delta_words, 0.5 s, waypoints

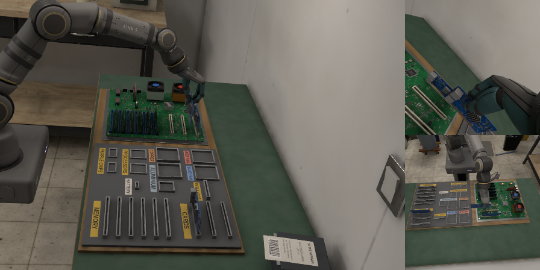R 53 654 1351, 0 100 0, 99 0 12, 0, tips 13 35 105, 20 46 105, 5 46 106. Base. Camera 798, 7 49 87, 99 -13 0

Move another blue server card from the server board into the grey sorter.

R right 26 down 1 near 139 tipaway 0 open 1t501508497i499495498m500495498 B500500500
